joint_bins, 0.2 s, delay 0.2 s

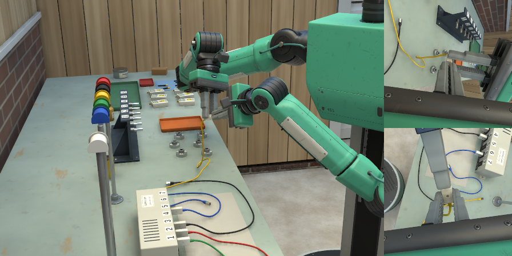R joints 18 68 2 140 83 -90 -24, 430 -308 223, 41 32 -86, 90 -29 32, 17. L joints 50 -5 -55 102 -114 68 53, 435 -277 229, -11 -87 -47, -42 -39 82, 2. Torso joints 597. Camera 1476 521 700, -71 -61 -36, -64 77 -3

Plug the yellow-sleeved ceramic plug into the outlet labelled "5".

128 128 128 128 128 128 128 83 128 128 128 128 128 128 128 1 128
